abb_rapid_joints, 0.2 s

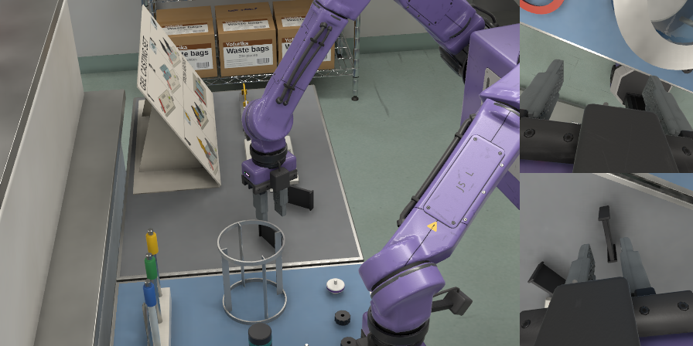R joints 141 -2 2 107 11 -38 -94, 484 -226 80, 0 0 -100, 96 27 0, 32. L joints 147 -2 -24 91 36 -71 -9, 521 388 226, 0 0 -100, 0 -100 0, 94. Torso joints 692. Base. Camera 851 1001 1046, -23 -79 -56, -95 30 -4
T_ROB_R: MoveAbsJ [140.6,-2.5,1.7,107.4,11.4,-38.5,-93.9], vmax, fine, tool0;
T_ROB_R: g_MoveTo 32.2;
T_ROB_L: MoveAbsJ [147.2,-1.6,-24.3,91.0,35.9,-70.6,-8.8], vmax, fine, tool0;
T_ROB_L: g_MoveTo 94.0;
Set_torso [691.8];
Set_base [0.0,0.0,0.0];

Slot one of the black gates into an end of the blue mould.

T_ROB_R: MoveAbsJ [138.8,-2.4,1.6,106.9,11.0,-37.0,-94.4], vmax, fine, tool0;
Set_base [0.2,0.0,0.0];
